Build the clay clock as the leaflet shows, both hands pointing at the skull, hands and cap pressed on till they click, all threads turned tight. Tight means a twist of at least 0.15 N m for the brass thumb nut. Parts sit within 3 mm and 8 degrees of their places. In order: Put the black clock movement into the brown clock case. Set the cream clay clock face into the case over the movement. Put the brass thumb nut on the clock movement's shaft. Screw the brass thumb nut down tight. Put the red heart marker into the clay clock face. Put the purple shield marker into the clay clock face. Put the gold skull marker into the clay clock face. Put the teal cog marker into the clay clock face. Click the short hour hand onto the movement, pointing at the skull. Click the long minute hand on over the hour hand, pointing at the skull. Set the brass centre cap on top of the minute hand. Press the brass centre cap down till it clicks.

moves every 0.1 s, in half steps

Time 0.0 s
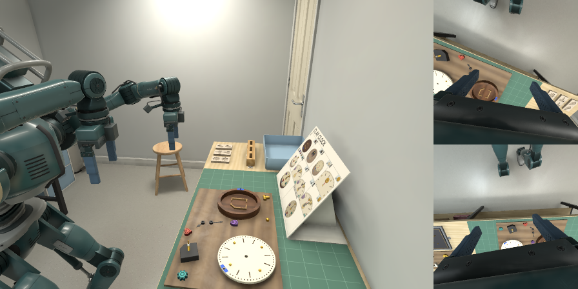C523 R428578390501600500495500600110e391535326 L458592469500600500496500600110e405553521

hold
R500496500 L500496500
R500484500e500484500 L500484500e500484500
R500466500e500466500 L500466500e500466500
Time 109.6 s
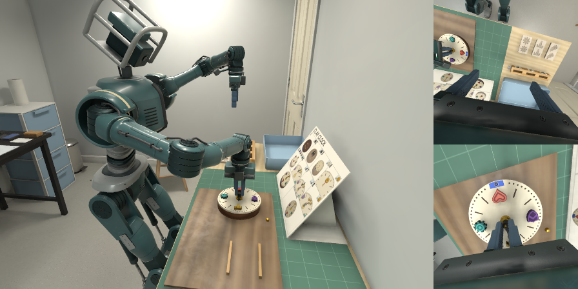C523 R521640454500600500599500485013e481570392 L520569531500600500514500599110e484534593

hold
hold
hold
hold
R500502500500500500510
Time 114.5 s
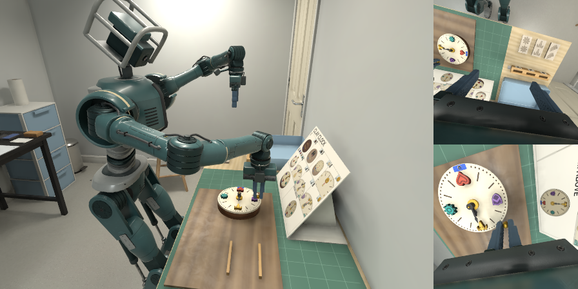C523 R535632441501600500599499486011e480567390 L520568531500600500514501599110e484534593

R425476570500502500500
R433494561
R445510549
R466524531
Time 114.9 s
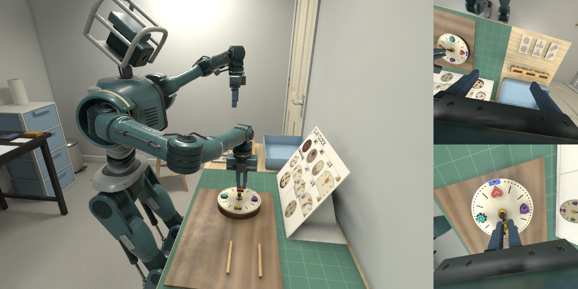C523 R523631452501600500599499485011e480567390 L520568531500600500514501599110e484534593

R487528514
R499522504
R500512500
hold
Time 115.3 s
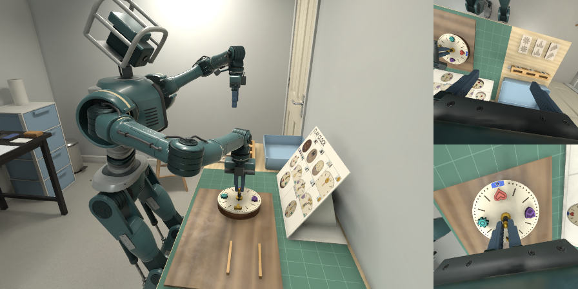C523 R521636454501600500599499485011e480569391 L520568531500600500514500599110e484534593

hold
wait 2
R502504501500502500500
R502506501
R500506500
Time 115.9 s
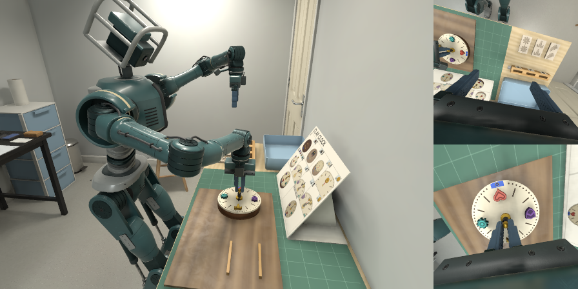C523 R521636454501600500599499484011e480569391 L520568531500600500514500599110e484534593

R500506500
R500508500
R500508500
R500508500
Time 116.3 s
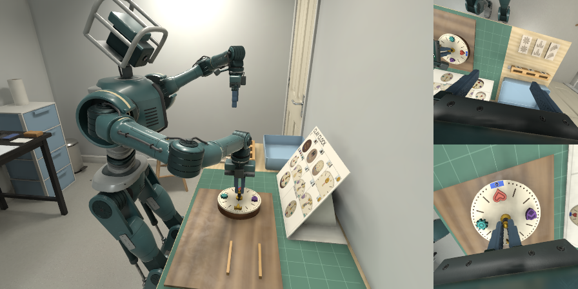C523 R521638454501600500599499484011e480570391 L520568531500600500514501599110e484534593

R500506500
R500500500
hold
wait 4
R500500500500500500510
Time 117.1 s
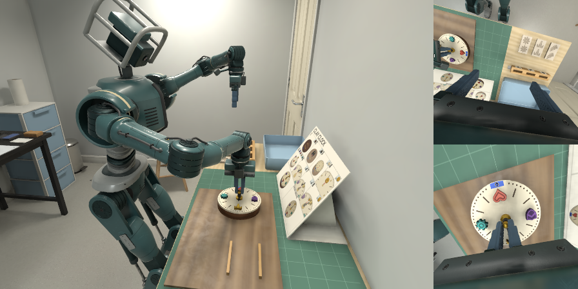C523 R521638454501600500599499484012e480570391 L520568531500600500514501599110e484534593

R500500500500500500507
hold
R500496500
R500492500
